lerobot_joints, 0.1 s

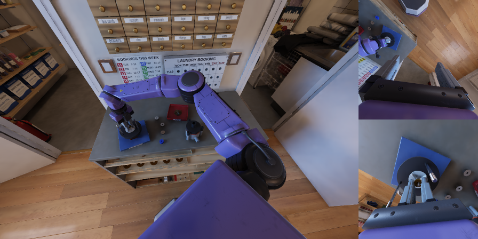R joints 101 18 67 70 80 91 5, 592 -89 99, 0 0 -100, 27 -96 0, 19. L joints 152 -1 14 47 44 -133 61, 540 171 484, 0 0 -100, 0 100 0, 94. Torso joints 779. Base. Head -40 50. Camera 109 -49 630, 49 -41 -77, -64 -77 0
{"right_j1.pos": 101.3, "right_j2.pos": 18.1, "right_j3.pos": 67.4, "right_j4.pos": 69.8, "right_j5.pos": 80.1, "right_j6.pos": 91.2, "right_j7.pos": 4.9, "right_grip.pos": 21, "left_j1.pos": 152.2, "left_j2.pos": -1.4, "left_j3.pos": 14.0, "left_j4.pos": 47.4, "left_j5.pos": 43.5, "left_j6.pos": -133.0, "left_j7.pos": 60.6, "left_grip.pos": 100, "t1.pos": 778.6, "forward.pos": 0.0, "left.pos": 0.0, "turn_left.pos": 0.0, "pan.pos": -39.9, "tilt.pos": 50.4}

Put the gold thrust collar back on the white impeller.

{"right_j1.pos": 101.0, "right_j2.pos": 18.1, "right_j3.pos": 68.0, "right_j4.pos": 70.0, "right_j5.pos": 79.5, "right_j6.pos": 91.5, "right_j7.pos": 19.8, "right_grip.pos": 0, "left_j1.pos": 152.1, "left_j2.pos": -1.4, "left_j3.pos": 14.0, "left_j4.pos": 47.4, "left_j5.pos": 43.5, "left_j6.pos": -133.0, "left_j7.pos": 60.6, "left_grip.pos": 100, "t1.pos": 778.6, "forward.pos": 0.0, "left.pos": 0.0, "turn_left.pos": 0.0, "pan.pos": -39.8, "tilt.pos": 50.4}
